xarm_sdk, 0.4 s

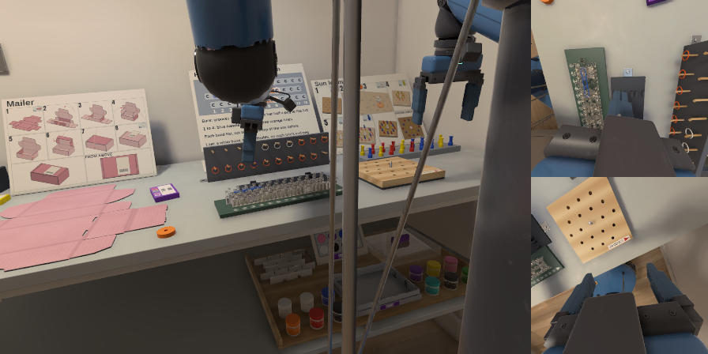R 435 -187 163, 14 0 -99, 0 -100 0, 94. L 475 243 96, -1 18 -98, 100 8 0, 1. Base. Camera -223 172 250, 96 4 -28, 2 -100 -8
right.set_servo_cartesian([434.7, -186.7, 163.3, 179.8, -8.1, 0.2])
right.set_gripper_position(850)
left.set_servo_cartesian([475.4, 242.9, 95.7, 180.0, -10.7, 94.4])
left.set_gripper_position(8)
base.move(0.0, 0.0, 0.0)

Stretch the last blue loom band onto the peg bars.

right.set_servo_cartesian([434.6, -186.8, 163.4, 179.9, -8.1, 0.2])
left.set_servo_cartesian([447.9, 240.1, 92.0, 180.2, -13.6, 93.9])
left.set_gripper_position(45)
